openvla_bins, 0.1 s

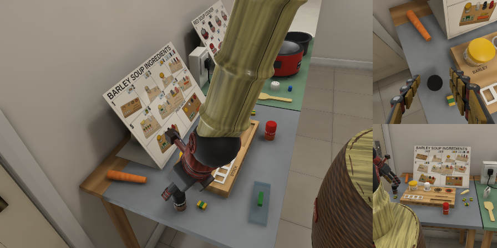R -24 164 646, -26 48 84, 72 -49 50, 62. Camera 618, -9 -78 -62

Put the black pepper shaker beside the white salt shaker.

128 134 133 128 128 127 92
